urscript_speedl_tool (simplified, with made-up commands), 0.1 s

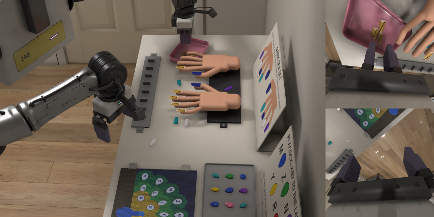R -178 957 1004, 0 100 0, -58 0 -81, 94. L 14 1148 1643, 0 100 0, -9 0 -100, 21. Base. Camera 1232, -4 67 74, 100 6 0

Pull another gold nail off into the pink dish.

right: speedl(in_tool([0.000, 0.000, 0.000, 0.00, 0.00, 0.00]), a=5)
right: rq_move(0)
left: speedl(in_tool([-0.024, 0.220, -0.028, 0.00, 0.00, 0.00]), a=5)
left: rq_move(199)
set_base([0.000, 0.000, 0.00])
